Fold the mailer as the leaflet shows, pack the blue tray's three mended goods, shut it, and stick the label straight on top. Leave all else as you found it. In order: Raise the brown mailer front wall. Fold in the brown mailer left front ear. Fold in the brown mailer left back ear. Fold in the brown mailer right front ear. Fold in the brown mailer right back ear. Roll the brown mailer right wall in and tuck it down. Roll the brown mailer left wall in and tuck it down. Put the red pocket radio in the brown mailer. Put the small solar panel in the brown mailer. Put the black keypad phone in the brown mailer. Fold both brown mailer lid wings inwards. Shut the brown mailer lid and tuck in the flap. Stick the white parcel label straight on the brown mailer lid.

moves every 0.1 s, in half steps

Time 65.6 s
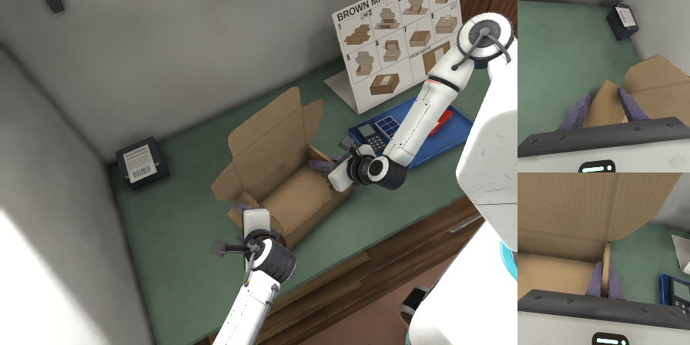C555 R509701394447560560575500567009e589615393 L463687345463567564509434575067e457641233

L523502540490518529500e492490561
L517504533489516527500e495490554
L508504521493510516500
L502504508
hold
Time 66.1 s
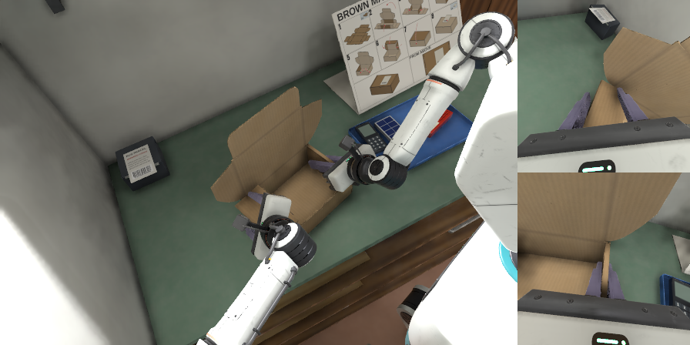C555 R508701394446560559574500567009e590615393 L467686352458564564529442576065e456639244

hold
L504508511494506511495
L511510522488514523489
L511512522485518528500
L501514516485518528484
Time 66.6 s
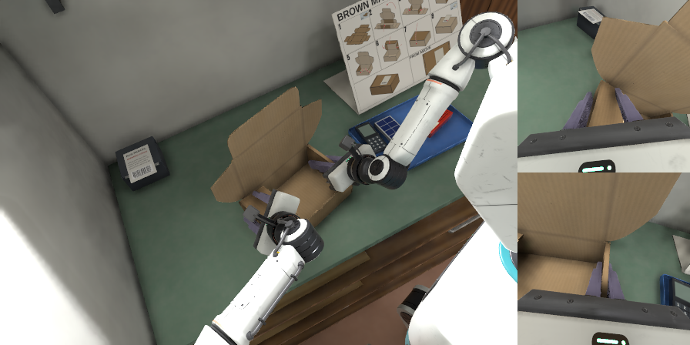C555 R508701394446560559574500568009e590615393 L469688355455562564543453577054e457639250

L497516513485516528500
L492520510487516527490
L489522508487516527492e501496514
L489524506487516527490e501496514
L489524504485514526500
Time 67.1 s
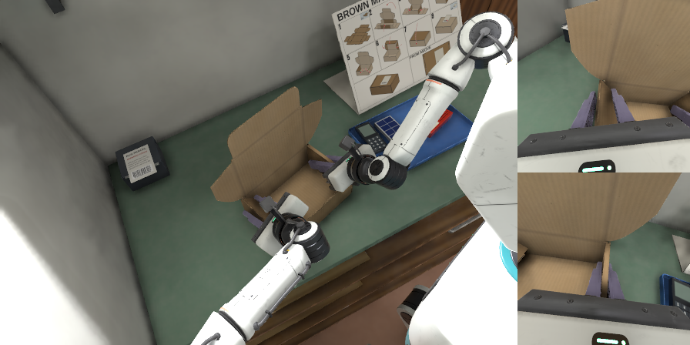C555 R508701394446560559574500567009e589615393 L467692357449557565565476572037e457639255

L488524501484514522500
L490520500484516522500
L487518499482514522490
L487520497486508513488
L489520496495502503490
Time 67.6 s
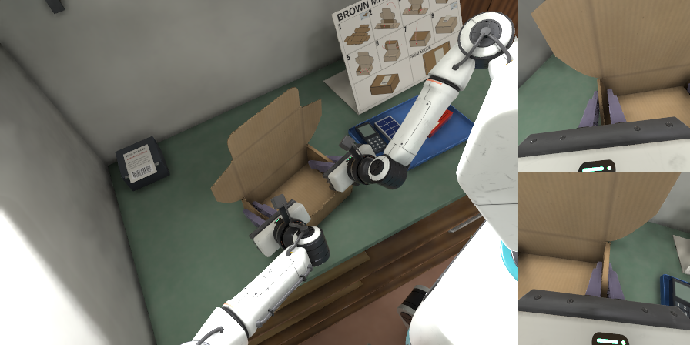C555 R508701394446560559574500568009e590615393 L466696357446555564576499565019e458638257

L491518498498498498491
hold
L494514499496500499495
hold
L494514501
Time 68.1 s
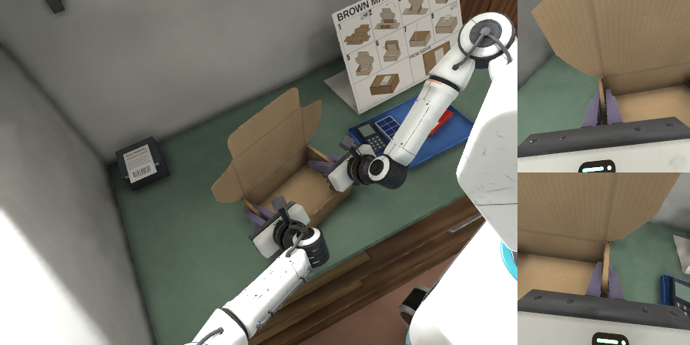C555 R508701394446560559574500568009e590615393 L465696357446555564576500565011e457638257

hold
hold
hold
hold
hold
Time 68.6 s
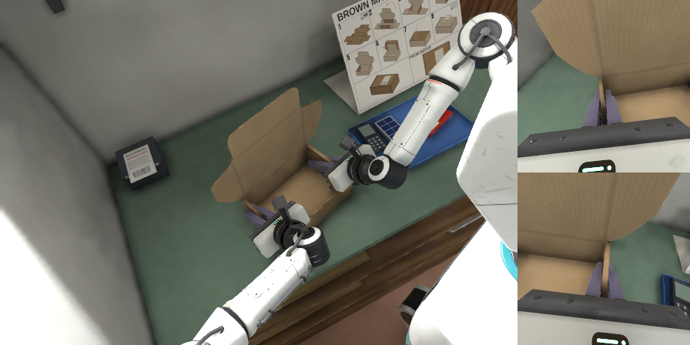C555 R508701394446560559574500568009e590615393 L465697357445555563576501565011e458638258

hold
hold
hold
hold
L496524501
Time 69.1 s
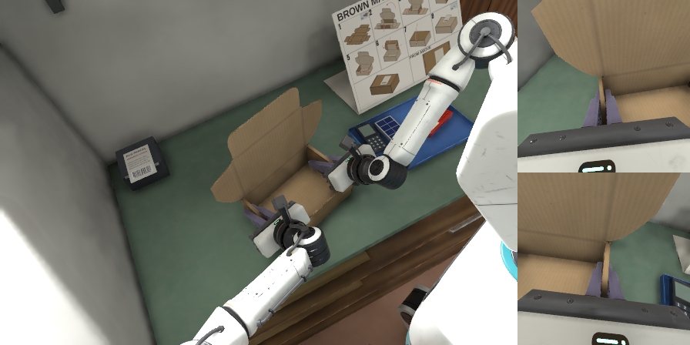C555 R508701394446560559574500568009e590615393 L465697357445555563576501565010e458638258

L496534501e500508498
L496544501e500512498
L498548500e500514498
L498550500497504495500
L498550500
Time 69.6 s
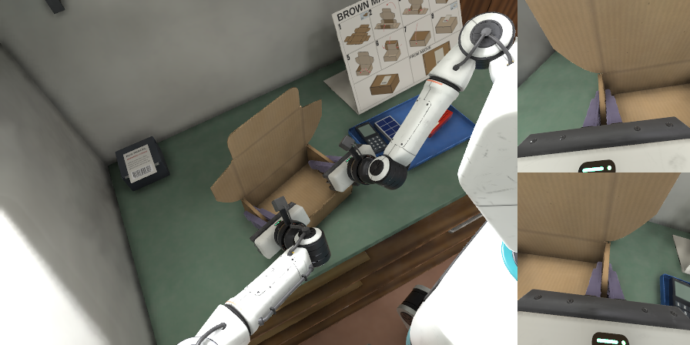C555 R508701394446560559574500567009e589615393 L465699357444556562575501567010e458639259

L496546501
L496542503
L495532503
L495522503
L495518505
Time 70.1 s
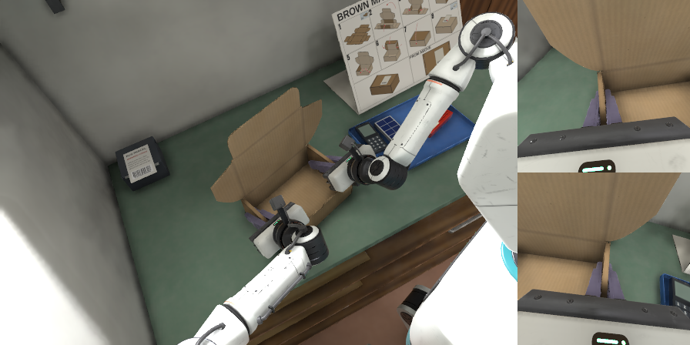C555 R508701394446560559574500567009e590615393 L465700356446559561575500566010e458639259

L495516505
hold
hold
R496514501508498507517 L495516505505504505517
hold
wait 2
